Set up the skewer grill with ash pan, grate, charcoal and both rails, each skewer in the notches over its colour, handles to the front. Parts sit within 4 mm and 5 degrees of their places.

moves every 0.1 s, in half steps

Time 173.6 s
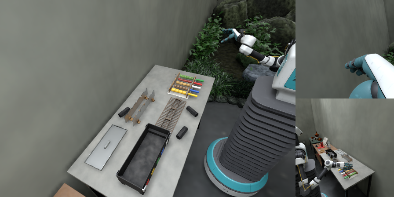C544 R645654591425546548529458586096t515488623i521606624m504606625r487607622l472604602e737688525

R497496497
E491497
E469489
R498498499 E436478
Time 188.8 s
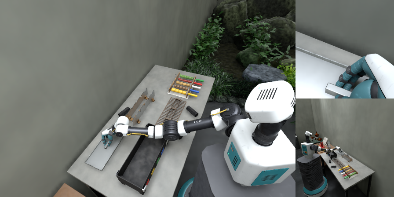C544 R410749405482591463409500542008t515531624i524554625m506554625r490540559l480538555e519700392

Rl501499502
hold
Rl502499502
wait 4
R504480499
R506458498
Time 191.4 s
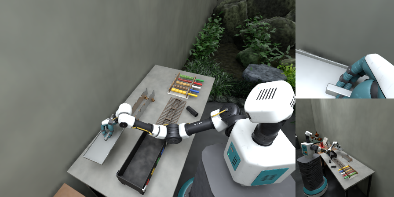C544 R420712397482591464411500545008t514532624i523555625m506555625r490540559l481537557e522705390

hold
B497501500
B490504500
B478508499
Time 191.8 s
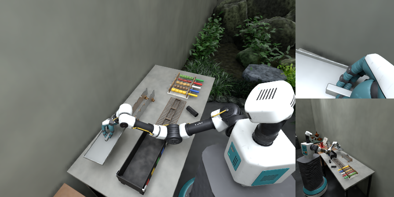C544 R422712397482591464411500545008t514532624i523555625m506555625r490540559l481537557e523705389

B467512499
B456516499
B448520499
B442522498
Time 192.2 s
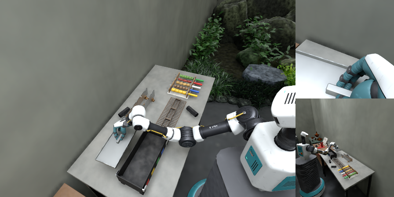C544 R443711391481591464411500545008t514532624i523555625m506555625r490540559l481537557e541706384

B439523498
B437523498
B438523498
B441522498
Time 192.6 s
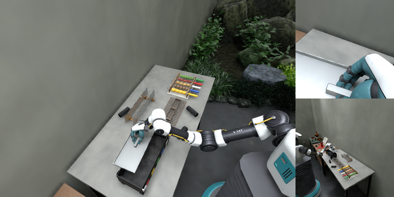C544 R470712384481591464411500546008t514532624i523555625m506555625r490540559l481537557e568705376

B446520499
B455516499
B464513499
B475510499
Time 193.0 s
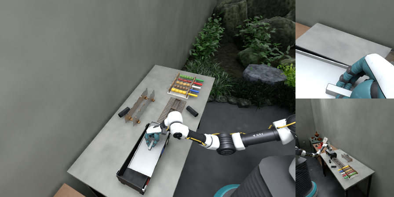C544 R489711378481591464411500546008t514532624i523555625m506555625r490540559l481537557e588705370

B487505499
R496498498
hold
hold
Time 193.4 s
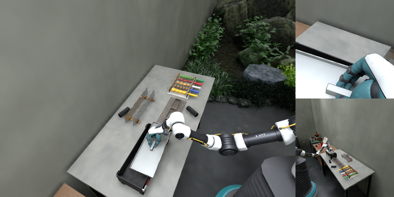C544 R490712378481591464411500546008t514532624i523555625m506555625r490540559l481537557e591705369

hold
hold
hold
hold
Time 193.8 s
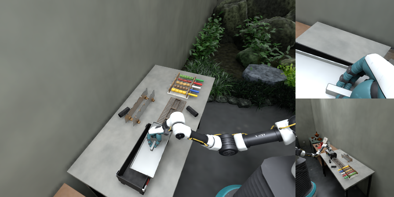C544 R490712378481591464411500546008t514532624i523555625m506555625r490540559l481537557e591705369

hold
hold
hold
hold
R492498496500502500500
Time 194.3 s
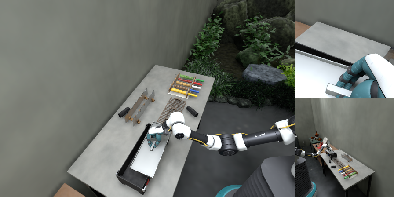C544 R490712378481591464411500546008t514532624i523555625m506555625r490540559l481537557e591705369

R479502494
R468506490500504503500
R464508491500506503500
R467510491500506503500
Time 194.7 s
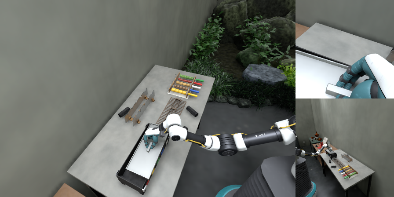C544 R484714377480591464412499548008t514532624i523555625m506555625r490540559l481537557e589701367

R469510492500504503500
R479510494500504503500
R488508495
R496508498
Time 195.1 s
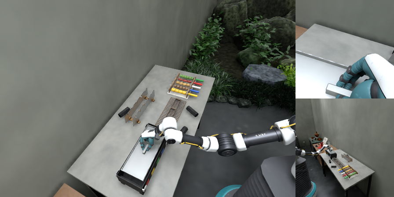C544 R479717376478591464414499550008t514532624i523555625m506555625r490540559l481537557e587698365

R502508499501500502500
R504512499
R503514497
R503518497
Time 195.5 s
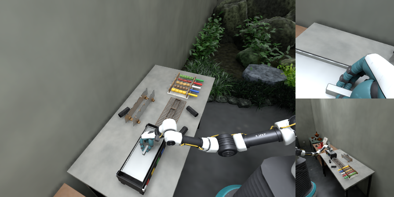C544 R479720376477591465414498550008t514532624i523555625m506555625r490540559l481537557e587699365

R503524497
R503528497
R503530497
R502528499
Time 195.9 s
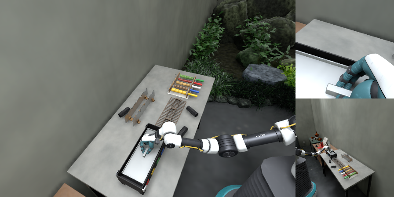C544 R478727376477591465414498550008t514532624i523555625m506555625r490540559l481537557e589701365

R504528499
R504526499
R504526499
R502520499
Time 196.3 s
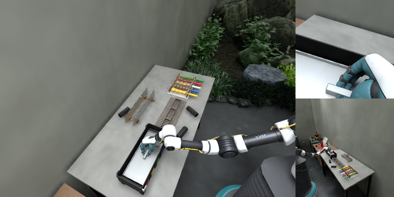C544 R479734376477591465414498550008t514532624i523555625m506555625r490540559l481537557e590703365

R503518497
R503512497
R503508497
hold
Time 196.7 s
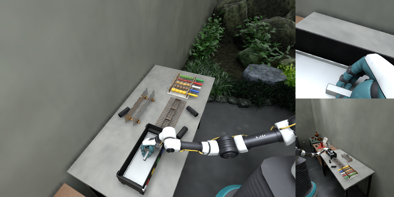C544 R478738376477591465414498550008t514532624i523555625m506555625r490540559l481537557e590703365

hold
R504496499
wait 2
R502498499t502513496i499494498m500495498l500499501
Rt499500500i500499500m500499500l500500501
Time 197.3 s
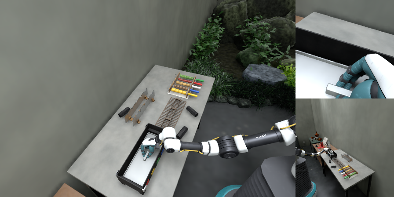C544 R478738376477591465414498550009t514531624i523555626m507556625r490540559l480536557e590703365

Rt500498500i500502500m500502500l500501500
Rt500496500i500504500m500504500l501501500
Rt501491500i500512500m500512500r500500502l500501500
R503496497t501479500i500522500m500524500r500500504l500501501
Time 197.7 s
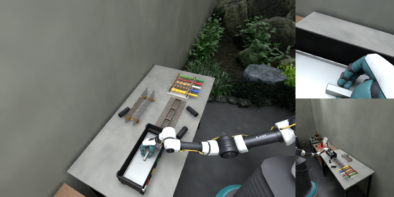C544 R478738376477591465414498550025t514523624i523564626m507563625r490540560l480537557e590703365

Rt501478500i500526500m499533499r500500504l499502502
Rt500486500i500519500m499529498r500500504
Rt500495500m499521497
Rm500501500r500500502
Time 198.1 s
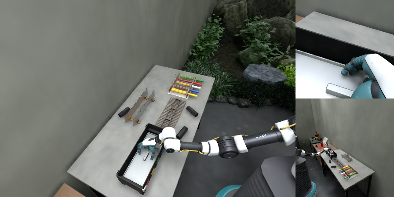C544 R478738376477591465414498550072t515506625i523586626m506598623r490540565l479539559e590703365

Rm501492502
Rm501490503
Rm500495501r500500501
hold
Rm500498500
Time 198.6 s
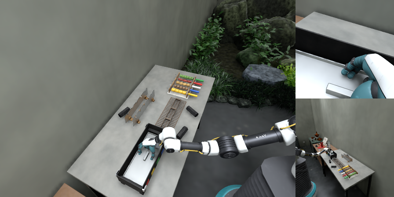C544 R478738376477591465414498550066t515506625i523587626m506587625r490540566l479539559e590703365

Rm500499500
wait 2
R504482499
R504458499
R505428506
R510404515502500499500
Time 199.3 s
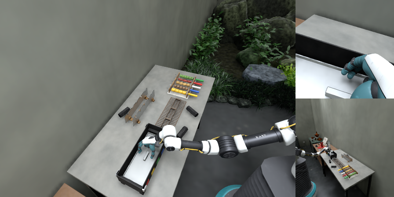C544 R479731376477591465414498550066t515506625i523587626m506587625r490540566l479539559e589702365

R520402536503500497500
R534414563505498496500
R547438584506498495500
R554460598507498496500
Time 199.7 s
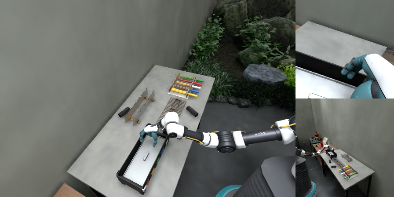C544 R484715388479592467413498550066t515506625i523587626m506587625r490540566l479539559e589700373

R557482601507498496500
R556494604506498495500
R555500603506498495500
R556504604506498495500
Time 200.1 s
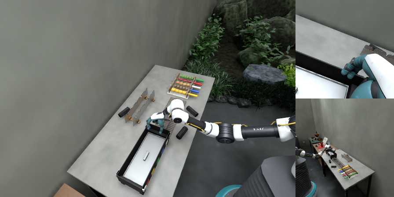C544 R495714408482594471413499549066t515506625i523587626m506587625r490540566l479539559e595703388

R556504604507498496500
R556504604509498495500
R555504603509498495500
R556504604508498494500
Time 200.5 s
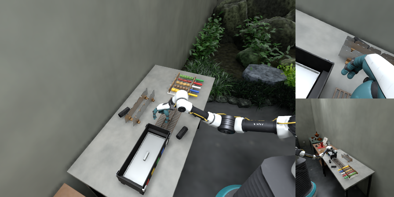C544 R506715430486596476412499548066t515506625i523587626m506587625r490540566l479539559e603702403

R558504603506498495500
R558504603507498496500
R556510601507498496500
R554518601506498495500
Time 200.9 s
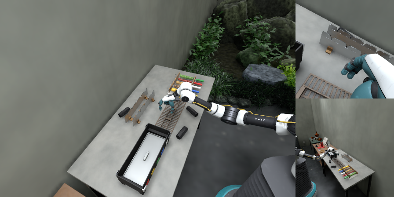C544 R517718451489597480411499546066t515506625i523587626m506587625r490540566l479539559e612698415

R549534592505498496500
R543554579506498498500
R534566555
R520564530504500499500
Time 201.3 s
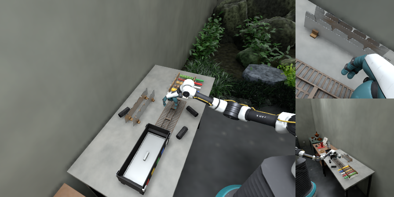C544 R525728467492598483411500545066t515506625i523587626m506587625r490540566l479539559e617696421

R511546509
R504522499
hold
hold
